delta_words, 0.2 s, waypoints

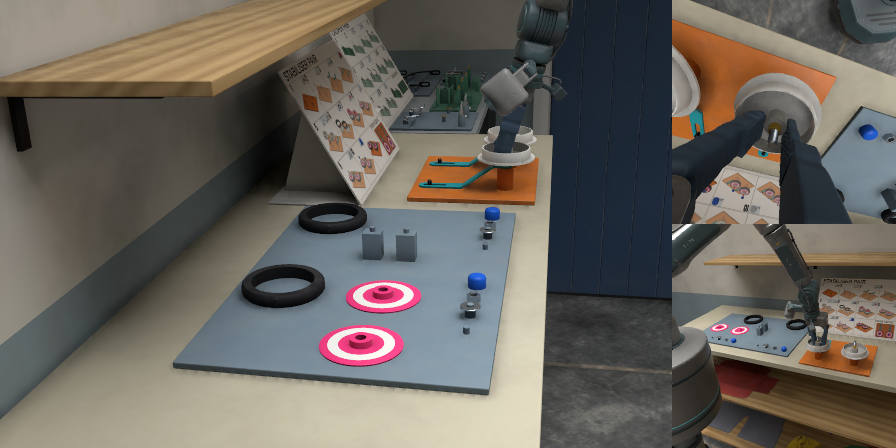R 302 443 1599, -26 96 6, -22 0 -97, 24. Base. Camera 536, -2 34 94, 100 5 0

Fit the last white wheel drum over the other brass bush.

R down 3 close 24 B500500500
